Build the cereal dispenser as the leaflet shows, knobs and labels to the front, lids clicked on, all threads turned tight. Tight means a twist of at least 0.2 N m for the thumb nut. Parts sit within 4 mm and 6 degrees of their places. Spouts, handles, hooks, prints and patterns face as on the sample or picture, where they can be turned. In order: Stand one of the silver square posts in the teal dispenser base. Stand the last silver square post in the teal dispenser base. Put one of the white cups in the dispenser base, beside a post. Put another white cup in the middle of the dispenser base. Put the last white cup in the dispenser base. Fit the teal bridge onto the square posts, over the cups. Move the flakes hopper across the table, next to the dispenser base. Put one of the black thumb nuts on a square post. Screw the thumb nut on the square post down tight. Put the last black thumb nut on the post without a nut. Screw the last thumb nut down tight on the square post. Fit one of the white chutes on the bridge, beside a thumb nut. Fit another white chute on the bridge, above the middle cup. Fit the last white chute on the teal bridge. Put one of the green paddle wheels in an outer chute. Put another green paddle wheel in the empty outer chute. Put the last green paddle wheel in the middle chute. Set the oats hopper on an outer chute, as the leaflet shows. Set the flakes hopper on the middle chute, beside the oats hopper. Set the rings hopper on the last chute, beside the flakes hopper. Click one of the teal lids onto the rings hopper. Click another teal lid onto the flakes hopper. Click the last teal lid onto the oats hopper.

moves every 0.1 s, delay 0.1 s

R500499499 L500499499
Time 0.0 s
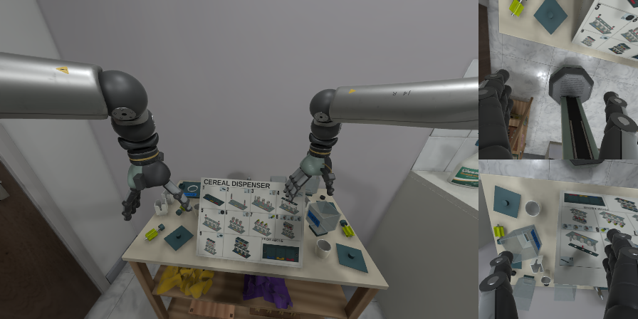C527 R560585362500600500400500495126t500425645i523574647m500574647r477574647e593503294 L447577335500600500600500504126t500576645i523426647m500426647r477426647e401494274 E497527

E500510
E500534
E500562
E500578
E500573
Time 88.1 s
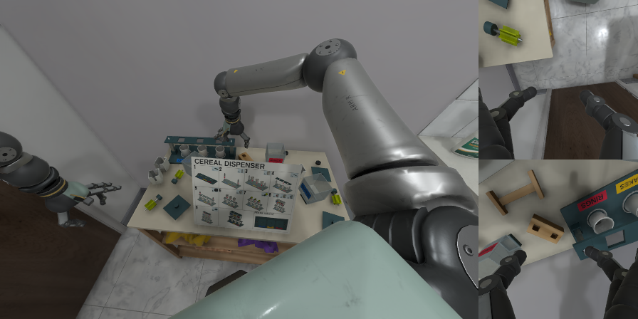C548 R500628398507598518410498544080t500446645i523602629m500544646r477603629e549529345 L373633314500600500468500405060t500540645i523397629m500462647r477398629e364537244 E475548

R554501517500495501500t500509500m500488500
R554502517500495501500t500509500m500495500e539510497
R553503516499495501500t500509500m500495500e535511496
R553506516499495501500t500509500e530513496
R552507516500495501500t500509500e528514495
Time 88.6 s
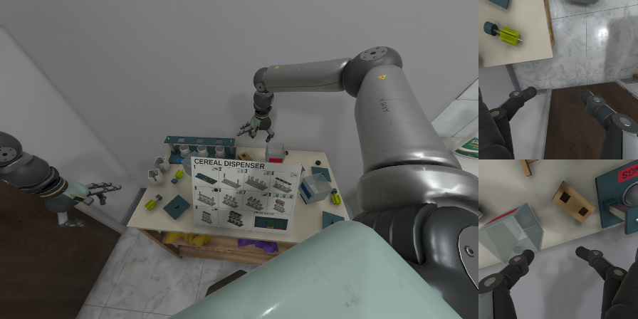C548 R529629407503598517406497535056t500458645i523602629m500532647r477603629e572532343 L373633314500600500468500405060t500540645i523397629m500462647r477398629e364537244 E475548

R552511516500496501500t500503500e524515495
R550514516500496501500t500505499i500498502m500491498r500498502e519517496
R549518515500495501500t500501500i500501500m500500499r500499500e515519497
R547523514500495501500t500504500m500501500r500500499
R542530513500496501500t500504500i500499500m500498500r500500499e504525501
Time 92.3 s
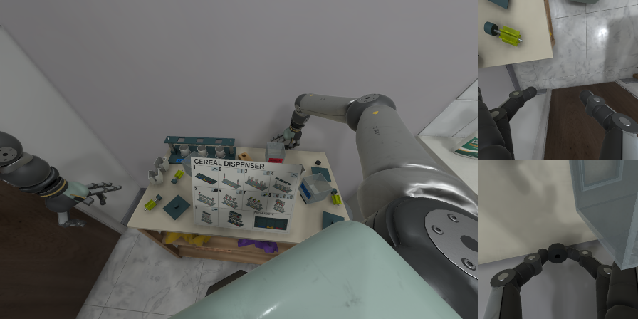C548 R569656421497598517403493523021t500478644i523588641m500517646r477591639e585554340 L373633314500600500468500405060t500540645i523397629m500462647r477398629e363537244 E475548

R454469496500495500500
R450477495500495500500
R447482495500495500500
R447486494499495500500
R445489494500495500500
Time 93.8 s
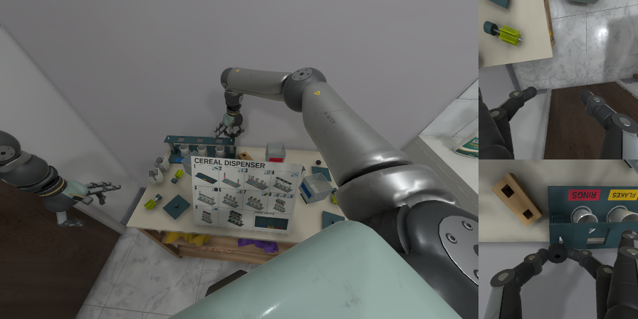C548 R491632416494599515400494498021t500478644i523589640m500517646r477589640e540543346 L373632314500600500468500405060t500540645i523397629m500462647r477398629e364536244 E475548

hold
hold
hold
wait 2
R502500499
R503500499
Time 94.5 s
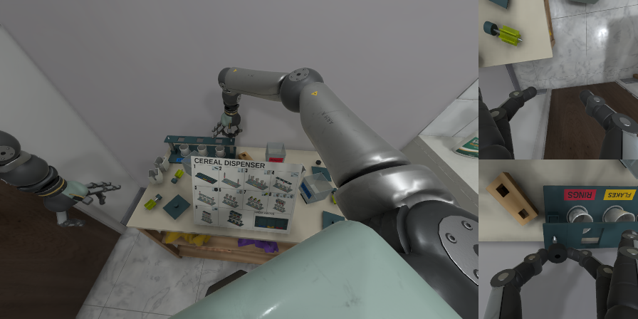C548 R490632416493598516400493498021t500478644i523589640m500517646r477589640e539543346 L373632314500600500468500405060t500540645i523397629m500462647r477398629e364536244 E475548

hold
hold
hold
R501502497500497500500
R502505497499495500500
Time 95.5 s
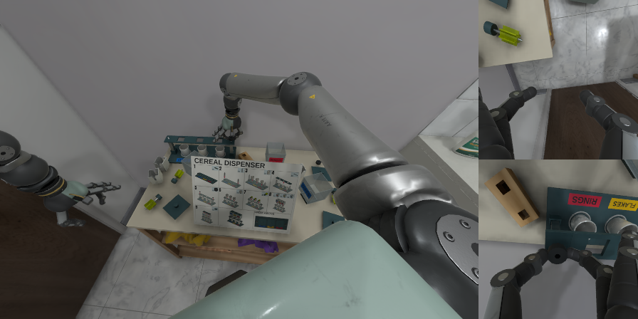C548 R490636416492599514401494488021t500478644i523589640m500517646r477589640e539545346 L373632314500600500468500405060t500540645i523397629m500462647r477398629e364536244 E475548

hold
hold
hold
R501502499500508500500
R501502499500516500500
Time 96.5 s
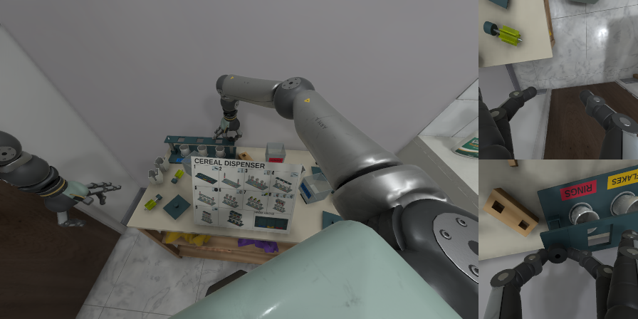C548 R490639415498599516403494524021t500479644i523589640m500518646r477589640e536548346 L373633314500600500468500405060t500540645i523397629m500462647r477398629e364537244 E475548

R501499498500519500500
R501498498500519500500
R501498498500518500500t500511496m500485494
R501498498500512500500t500504499m500495499
Rt500499500m500501500
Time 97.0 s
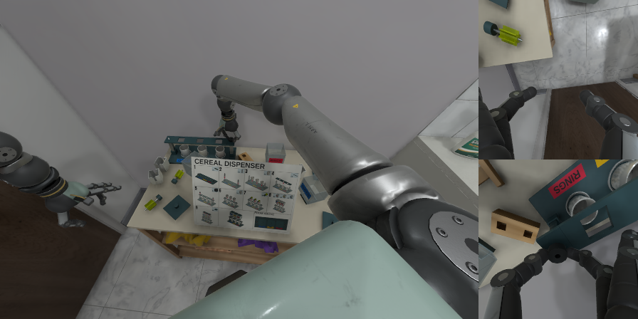C548 R490639416504599516417494555022t500478644i523589640m500518646r477589640e529551344 L373633313500600500468500405060t500540645i523397629m500462647r477398629e364537244 E475548

hold
Rt500499500
Rt500499500m500500499
Rt500497500m500502500
Rt500495500i500504497m500506500r500505497
Rt500495500i500509493r500509493
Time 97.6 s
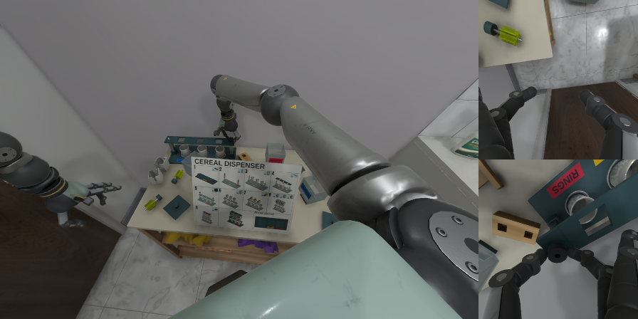C548 R490639416504599516418494557028t500475645i523589640m500521646r477589640e527551344 L373633314500600500468500405060t500540645i523397629m500462647r477398629e364537244 E475548

Rt500497500
Rt500499500i500506495r500506496
hold
R502499498i500510492r500508493e492510497
Rr500506495e491514496
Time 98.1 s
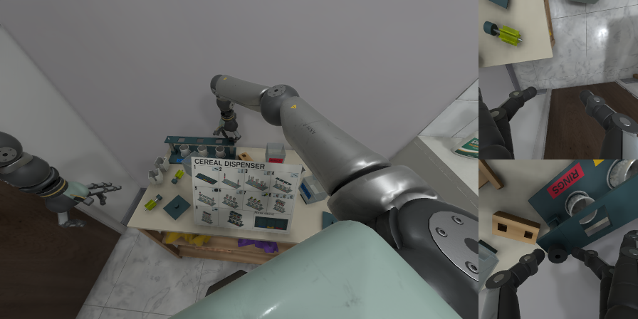C548 R490638416504599516418494556036t500472645i523593637m500526646r477596635e527551344 L373633314500600500468500405060t500540645i523397629m500462647r477398629e364537244 E475548

Rr500506495e491512496
Ri500504496e490509496
R502499498501500500500i500503497
Re494508497
hold
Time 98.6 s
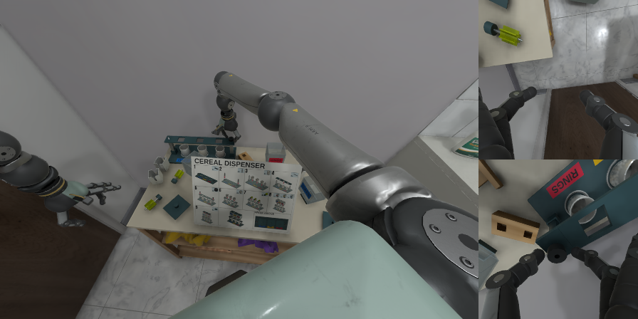C548 R490638416504599517417494556036t500472645i523600632m500526646r477603629e526555344 L373632314500600500468500405060t500540645i523397629m500462647r477398629e364537244 E475548

hold
Re494506497
Re495505497
R502498497e500509499
Re501509499
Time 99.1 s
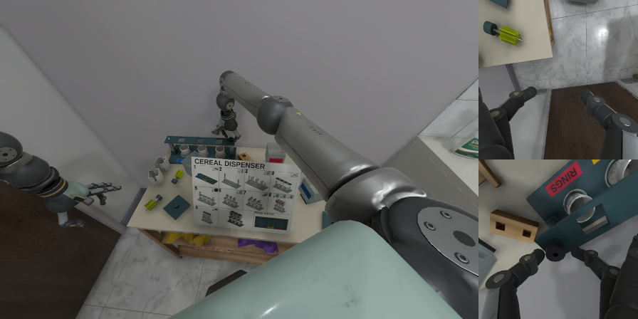C548 R490638416504599516418494556036t500472645i523600631m500526646r477603629e526558343 L373633314500600500468500405060t500540645i523397629m500462647r477398629e364537244 E475548

Re502508500
Re501507499
Re502508499
R501498497e502509499
Re502510499
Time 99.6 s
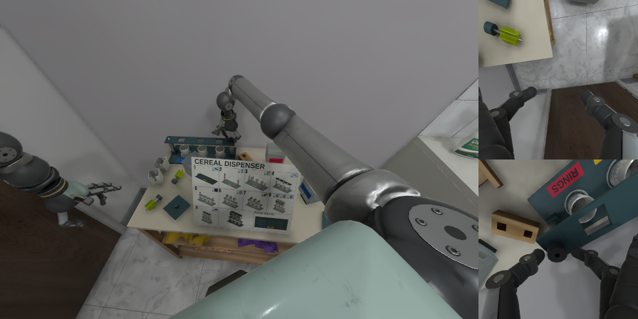C548 R490639416504599516418494556036t500472645i523600631m500526646r477603629e529563343 L373633314500600500468500405060t500540645i523397629m500462647r477398629e364537244 E475548

Re501510498
Re502513498
Re501514497
Re499514496
Re499515496
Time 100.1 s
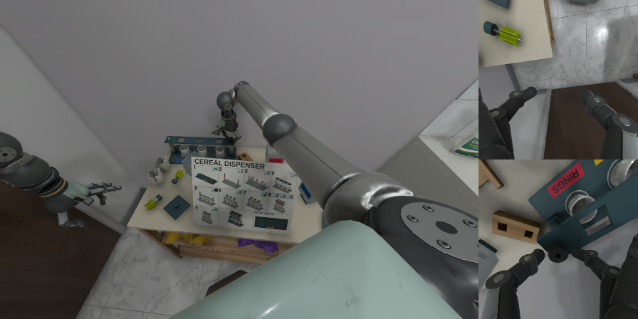C548 R490639415504599516417494556036t500472645i523600631m500526646r477603629e531571343 L373633314500600500468500405060t500540645i523397629m500462647r477398629e364537244 E475548

Re499517495
Re498518494
Re496519492
Re496520491
R501498498498500500500e497508496
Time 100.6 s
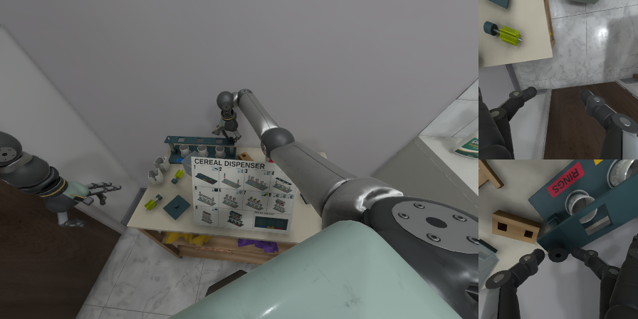C548 R490639416504599516417494556036t500472645i523600631m500526646r477603629e530580340 L373633314500600500468500405060t500540645i523397629m500462647r477398629e364537244 E475548

R502499499493500501500e497490503
R502498500490501502500
R502498500490501503500
R502498500493500502500
R502499499497500501500
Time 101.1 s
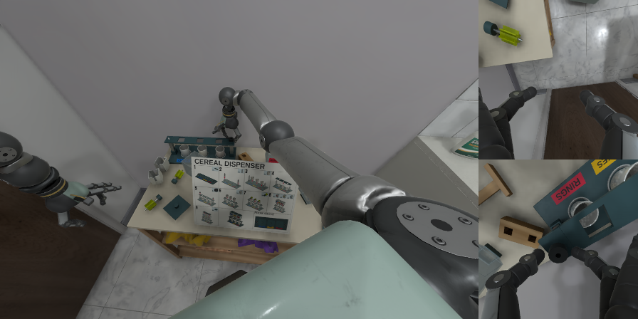C548 R490639416500600502418499557036t500472645i523600631m500526646r477603629e529575341 L373633314500600500468500405060t500540645i523397629m500462647r477398629e364537244 E475548

hold
R501499497500500500500
hold
hold
hold
R502499498500498500500
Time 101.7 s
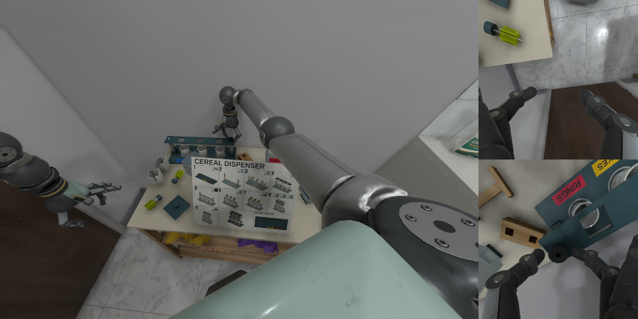C548 R490639416500600500418500557036t500472645i523600631m500526646r477603629e529572342 L373633314500600500468500405060t500540645i523397629m500462647r477398629e364537244 E475548

R502499497500489500500
R502499497500477500500
R502499497500462500500
R502498498500452500500e499495501
R502499497499448500500e499498500
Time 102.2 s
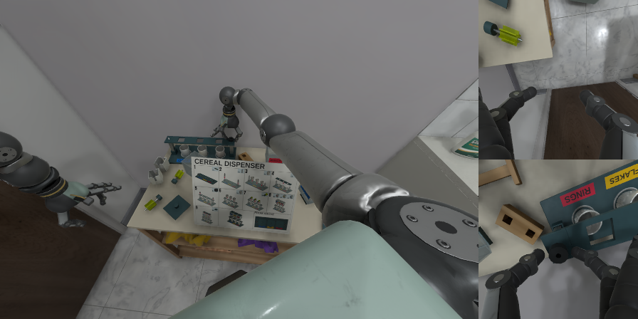C548 R490639416500600500403500526036t500472645i523600631m500526646r477603629e529570342 L373633314500600500468500405060t500540645i523397629m500462647r477398629e364537244 E475548

R501499497499446500500
R501499497499446500500e500499500
R502498498500447500500
R502499497500446500500e500500500
R502498498500446500500e499503499
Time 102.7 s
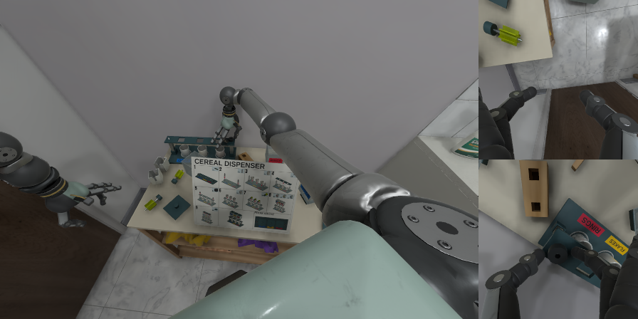C548 R490639416500600500426500433036t500472645i523600631m500526646r477603629e529569343 L373633314500600500468500405060t500540645i523397629m500462647r477398629e364537244 E475548

R502499498499447500500
R502499498499447500500e500500500
R502499498500446500500
R501499497500446500500e500499500
R502498498500446500500e499502499
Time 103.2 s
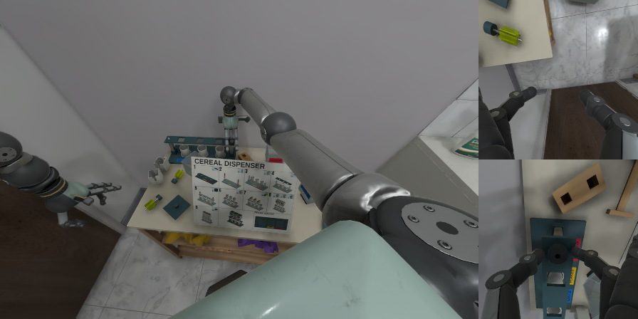C548 R490639416500600500517500401036t500472645i523600631m500526646r477603629e529569343 L373633314500600500468500405060t500540645i523397629m500462647r477398629e364537244 E475548

R502499498500448500500t500501500i500502498m500499500
R501499498500457500500t500505500m500495500
R501499498500469500500
R501499498500483500500t500505500m500495500
R502499497500496500500t500505500m500495500
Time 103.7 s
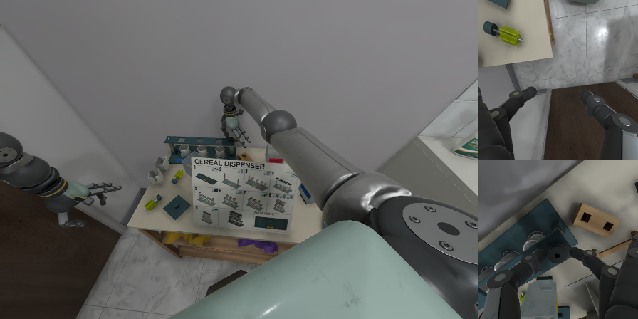C548 R490639416500600500585500447030t500475645i523600632m500523646r477603629e529567343 L373633314500600500468500405060t500540645i523397629m500462647r477398629e364537244 E475548

R502498497500510500500t500505500m500495500
R502499497500523500500t500499500m500495500
R501499497500536500500t500502499m500496499e499509498
R501499497501547500500t500506498i500501499m500491497r500498502
R501499497501551500500t500512496i500497502m500486494r500494505
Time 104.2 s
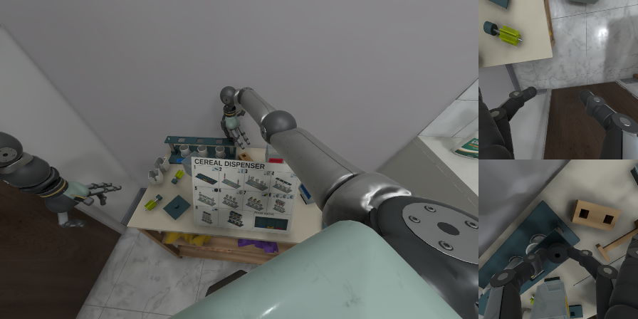C548 R491639416500600500567499426024t500476645i523599632m500518647r477603629e529569343 L373633314500600500468500405060t500540645i523397629m500462647r477398629e364537244 E475548

R501499497501552501500i500494505m500485494r500492506
R501499497501552501500t500512496i500494504m500485494r500493506
R501498497500551500500i500496503r500494505
R501498497500551500500i500497502r500493505e495517493
R501499497501551500500i500495503r500494504
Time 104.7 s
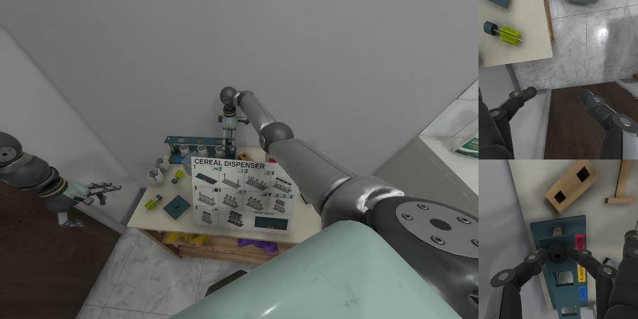C548 R490639416500600500477500403021t500478645i523591638m500518646r477595636e528576340 L373633314500600500468500405060t500540645i523397629m500462647r477398629e364537244 E475548

R501499497501552500500i500497502
R500498498500552500500i500497502r500496502
R500498498500551500500i500497502r500496503
R501499498501551500500i500498501r500495503
R501499498501551500500
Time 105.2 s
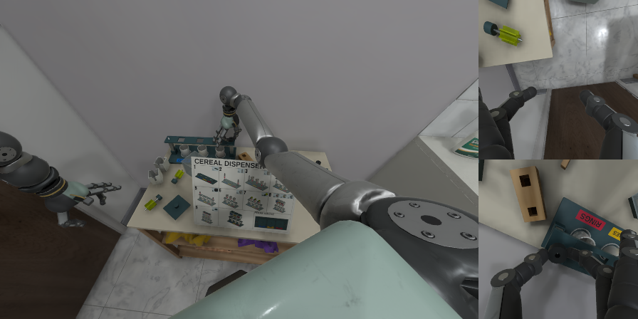C548 R490639416500600499407500464021t500478645i523587641m500518646r477587641e526587335 L373633314500600500468500405060t500540645i523397629m500462647r477398629e364537244 E475548

R501499498501551500500r500501499
R500498499501551500500i500498501r500500499
R501498499501549500500
R501498499500540500500i500497501r500497501
R501498499500530500500i500498501r500495502
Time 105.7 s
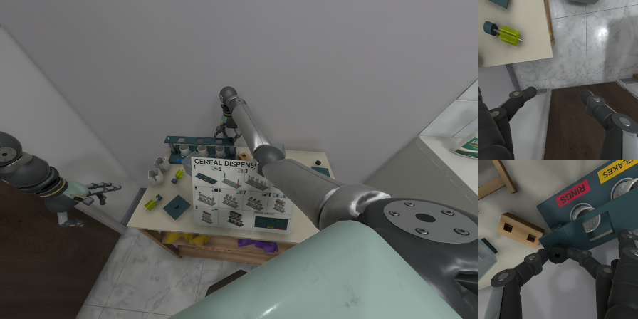C548 R490639416500600500417500555021t500478645i523585642m500518646r477584642e524592332 L373633314500600500468500405060t500540645i523397629m500462647r477398629e364537244 E475548

R501498499500516500500i500498501r500494503
Ri500497501
hold
hold
Ri500498501
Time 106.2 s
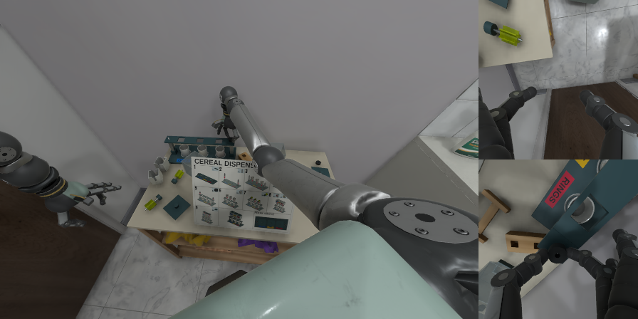C548 R490639416500600500435500576021t500478645i523579644m500518646r477577645e524592332 L373633314500600500468500405060t500540645i523397629m500462647r477398629e364537244 E475548

hold
R501498498
R501497498
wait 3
Rt500506498m500492497
Rt500499500m500499500
Rm500501500
Rt500499500
Rt500499500m500501500
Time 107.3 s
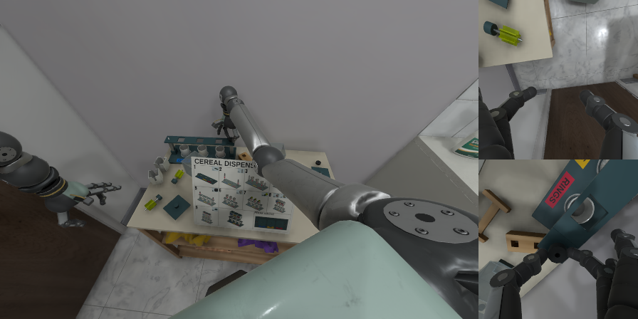C548 R490638416500600500435500576025t500477645i523578645m500519647r477577645e524592332 L373633314500600500468500405060t500540645i523397629m500462647r477398629e364537244 E475548

hold
Rt500495500i500502499m500505500r500502499
Rt500495500i500513493m500506500r500513493
Ri500516491r500514492
Rt500499500i500516490r500514492
Ri500512491r500513491
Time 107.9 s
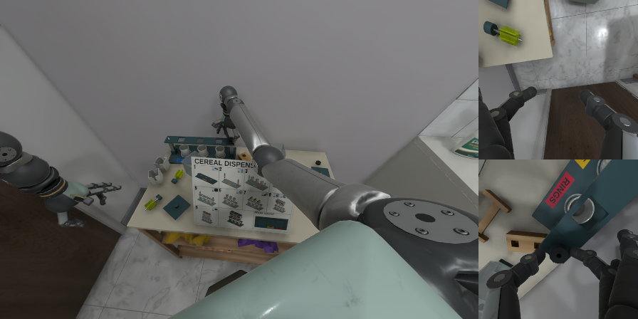C548 R490638416500600500435500576035t500472645i523588640m500525647r477586641e524592332 L373633314500600500468500405060t500540645i523397629m500462647r477398629e364537244 E475548

Ri500509493r500511492
R501499499500494500500i500506495r500508493
R501499499500484500500i500504497r500505496
R502499498500472500500
R502499498500460500500
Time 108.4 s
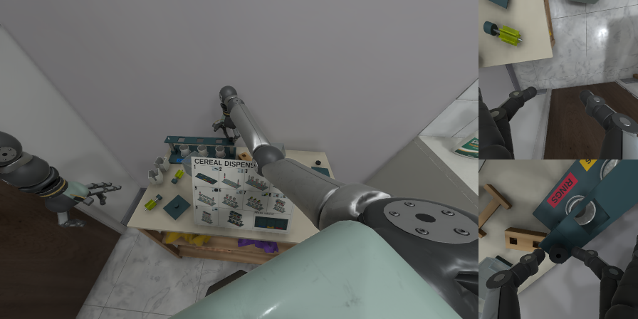C548 R490638416500600500427500568036t500472645i523601630m500526647r477601630e524591332 L373633314500600500468500405060t500540645i523397629m500462647r477398629e364537244 E475548

R502499498500452500500
R502499499500450500500
R502500499500450500500
R502499498499450500500
R502499498499450500500
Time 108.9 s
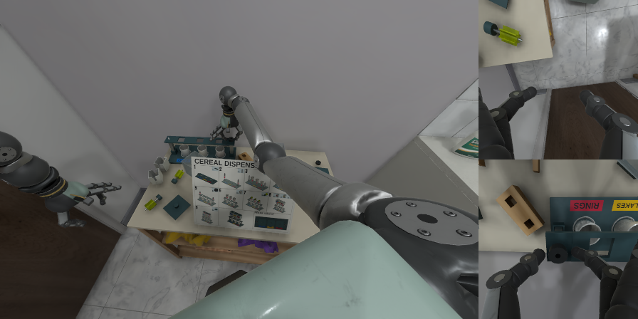C548 R490639416500600500401501490036t500472645i523603629m500526647r477602629e525589334 L373633314500600500468500405060t500540645i523397629m500462647r477398629e364537244 E475548

R502499498499451500500
R502499499499450500500
R502498499500450500500e505479510
R502498498500450501500
R502499498499450501500
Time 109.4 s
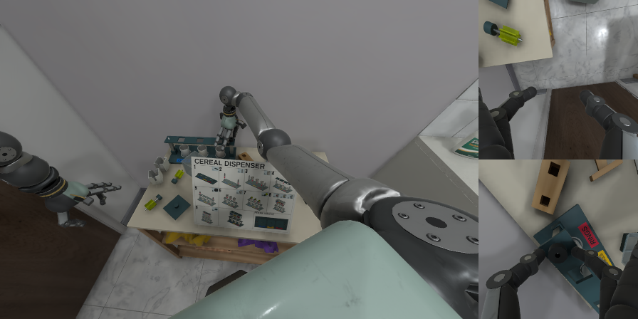C548 R490638416501600500451501413036t500472645i523603629m500526647r477602629e528580339 L373633314500600500468500405060t500540645i523397629m500462647r477398629e364537244 E475548

R502498499499456500500t500504500m500496500
R501499498500465500500t500505500m500495500
R501499497500478500500t500505500m500495500
R502499497500491500500t500505500m500495500
R502498498500504500500t500505500m500495500
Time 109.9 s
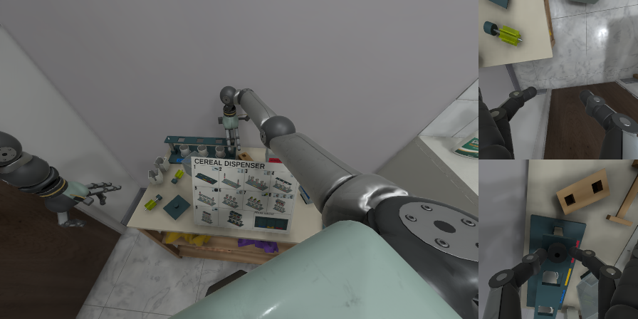C548 R490639416500600500521500402028t500476645i523603629m500522647r477602629e529571342 L373633314500600500468500405060t500540645i523397629m500462647r477398629e364537244 E475548

R501499498500516500500t500505500m500495500e499508497
R501499497500530500500t500502500m500496499
R501499497501542500500t500505498i500498501m500490496r500498501
R501499497501550500500t500510496i500495504m500485494r500495504
R500499497501552501500t500511496i500494505m500484494r500494505
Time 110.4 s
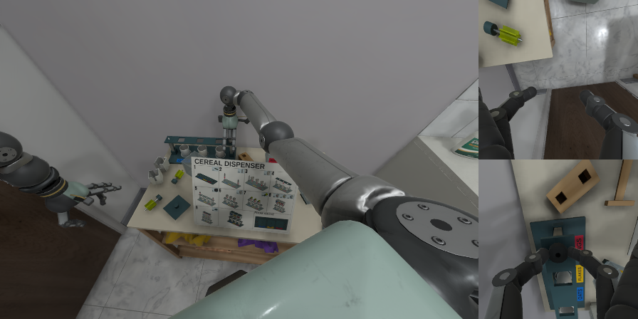C548 R491639416500600500481500402022t500478645i523602630m500519647r477602630e528576340 L373633314500600500468500405060t500540645i523397629m500462647r477398629e364537244 E475548

R500499497501552501500t500512496i500494505m500483494r500494505
R500498497500551500500i500494505r500494505
R500498497500551500500i500493505r500493505
R501498498501551500500i500493505m500484494r500493505
R501499498501551500500i500493504r500493504
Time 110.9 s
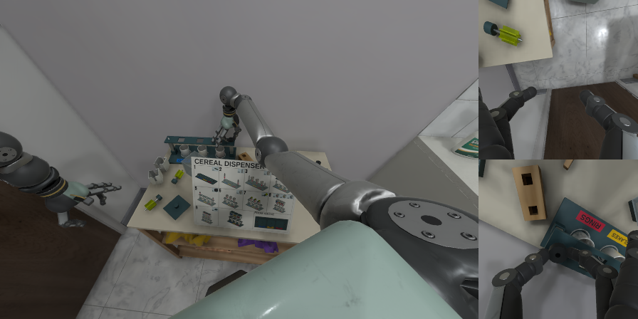C548 R490639416500600500408500460021t500479645i523593637m500518647r477593637e526586335 L373633314500600500468500405060t500540645i523397629m500462647r477398629e364537244 E475548

R500499499500551500500i500494504r500494504
R500498499500551500500
R501498499501551500500i500495503r500495502
R501499499501551500500i500498501r500498501
R501498499501551500500
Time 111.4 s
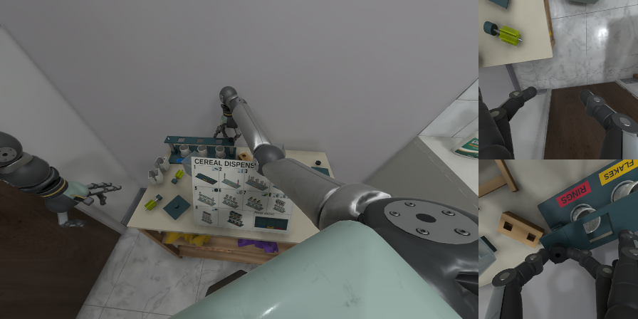C548 R490639416500600500415500553021t500479645i523585642m500518647r477585642e524591332 L373633314500600500468500405060t500540645i523397629m500462647r477398629e364537244 E475548

R501498499500551500500i500499500r500497501
R501499499500552500500
R501498499500546500500
R501498498500536500500i500497501r500497501
R501498498500523500500
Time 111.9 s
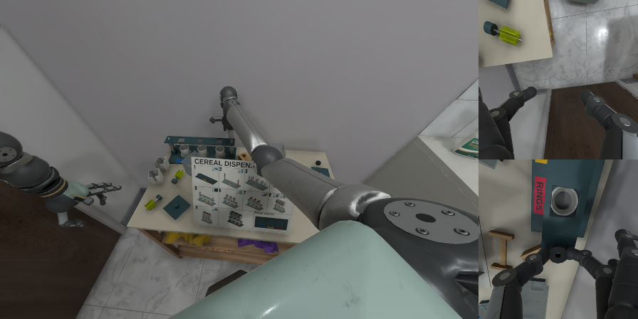C548 R490639416500600500493500600021t500479645i523582643m500518647r477580644e523591332 L373633314500600500468500405060t500540645i523397629m500462647r477398629e364537244 E475548

Ri500496501
R502499498500502500500
hold
hold
hold
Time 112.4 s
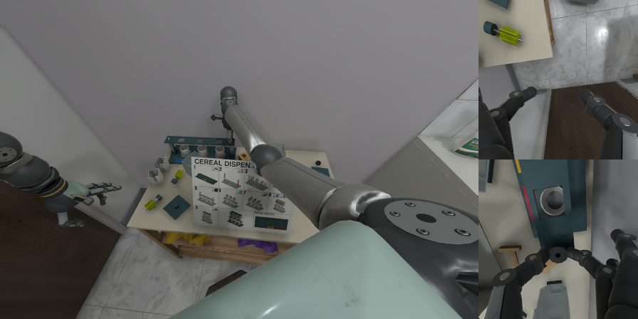C548 R490639416500600500514500599021t500479645i523578645m500518647r477578645e523591332 L373633314500600500468500405060t500540645i523397629m500462647r477398629e364537244 E475548

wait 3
Rt500506498m500491497
Rt500501500m500499500
Rt500499500m500501500
Rt500499500
Rt500499500m500500499
Rt500499500i500502499m500501500r500502499
Rt500495500i500505498m500505500r500504498
Rt500494500i500514493m500507500r500514492
Ri500514492m500505500r500517490
Ri500516490r500516490
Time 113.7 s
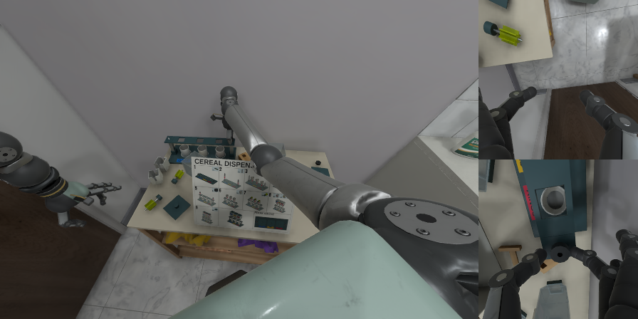C548 R490639416500600500513500599034t500474645i523586641m500525647r477586641e522591332 L373633314500600500468500405060t500540645i523397629m500462647r477398629e364537244 E475548

Ri500512491r500512492
Ri500509494r500507494
R501499499501494500500i500505496
R501499500501483500500i500505496r500505496
R502499500500470500500i500507494r500506495
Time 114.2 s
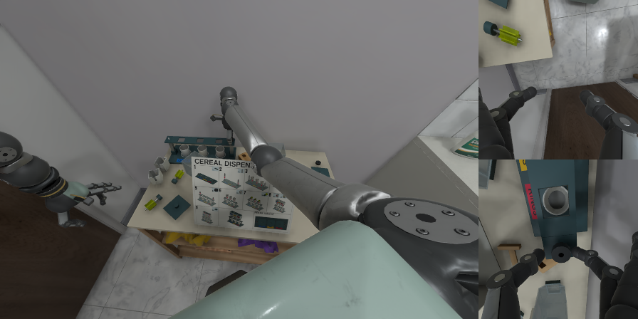C548 R490639416500600500507500600037t500472645i523598633m500526647r477597633e523591332 L373633314500600500468500405060t500540645i523397629m500462647r477398629e364537244 E475548

R501498501500457500500r500508493
R501498501500449500500i500502498r500511491
R501498501500446500500r500513487
R501499499500445501500i500499501r500508493
R502499498500447501500r500501500
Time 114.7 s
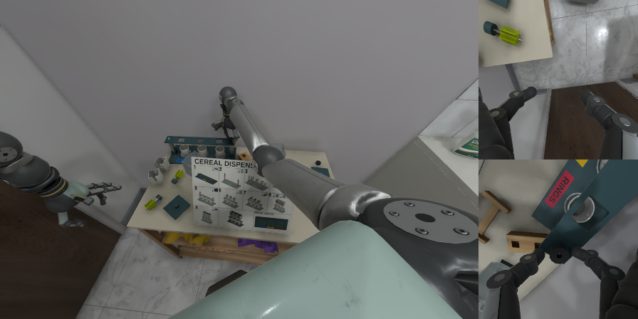C548 R490639416501600500429501571037t500472645i523603628m500526647r477605627e524592332 L373633314500600500468500405060t500540645i523397629m500462647r477398629e364537244 E475548

R502499498500448500500r500497503
R502498499500448500500r500496504
R502498499499448500500
R502499498499448500500r500502499
R502499498500448500500
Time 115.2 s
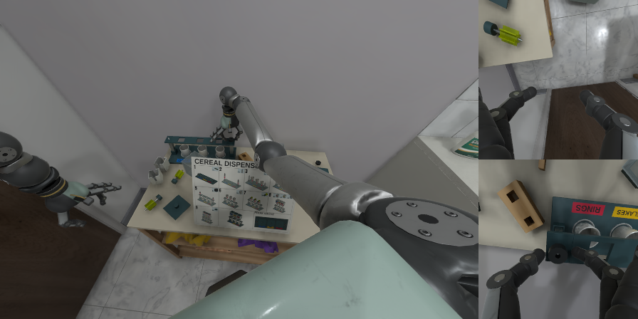C548 R490639416500600500402500479037t500472645i523603629m500526647r477601631e525589334 L373633314500600500468500405060t500540645i523397629m500462647r477398629e364537244 E475548

R502500498500448500500r500501499
R502499499499448500500e505478511
R503498499499448500500
R502498498499453500500t500505500m500496500
R502499498500463500500t500506500m500495500
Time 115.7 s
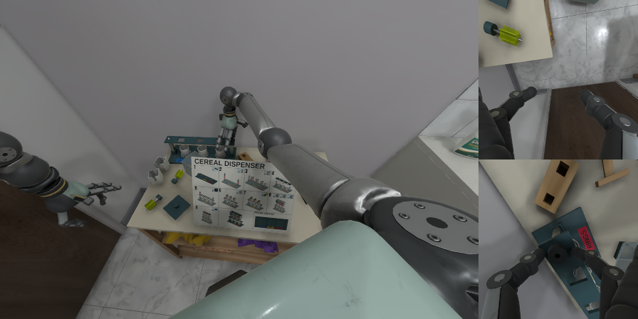C548 R490639416500600500463500407037t500472645i523603629m500526647r477603629e528580339 L373633314500600500468500405060t500540645i523397629m500462647r477398629e364537244 E475548

R502499498500478500500m500495500
R501498497500491500500t500506500m500495500
R501498497500504500500t500506500m500495500
R501500497500516501500t500506500m500495500
R501499498500530501500t500502499m500497499
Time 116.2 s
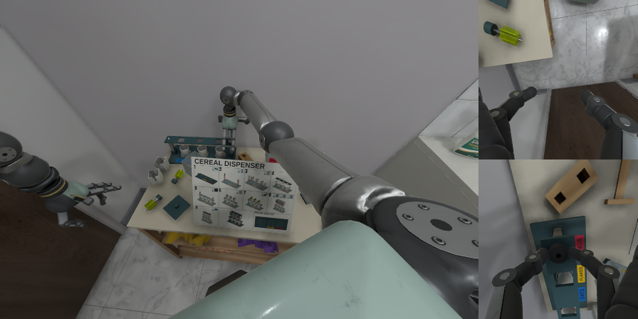C548 R491639416500600500484500401023t500479646i523603629m500520647r477602629e529575341 L373633314500600500468500405060t500540645i523397629m500462647r477398629e364537244 E475548

R500499497500543500500t500506497i500497502m500490496r500497502
R500500497500549500500t500509496i500494505m500484494r500494505
R500499497501551500500t500511496i500494505m500483494r500494505
R501499497501551500500t500511496i500494505r500494505
R500499498501551500500i500494505r500494505
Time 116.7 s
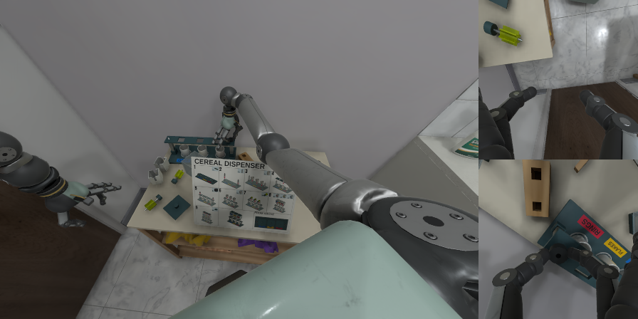C548 R490639415500600500416500445021t500480645i523597633m500518646r477597634e527583337 L373633314500600500468500405060t500540645i523397629m500462647r477398629e364537244 E475548

R501499499500551500500i500493505r500493505
R500498499500551500500i500493504r500493504
R501499498501552500500i500493504r500494504
R501499498501551500500i500493504r500494504
R501498499501551500500i500493504r500493504
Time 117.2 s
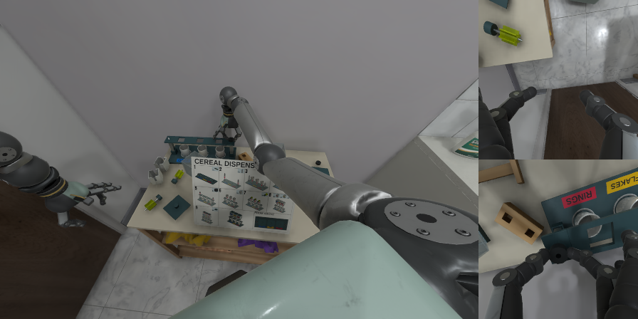C548 R490639416500600500408500539021t500480645i523587640m500519646r477588640e525590333 L373633314500600500468500405060t500540645i523397629m500462647r477398629e364537244 E475548

R501498499500551500500i500493504r500496502
R501499499500551500500
R501499499501551500500i500496502m500484494r500498501
R501499499501551500500
R502499499500551500500
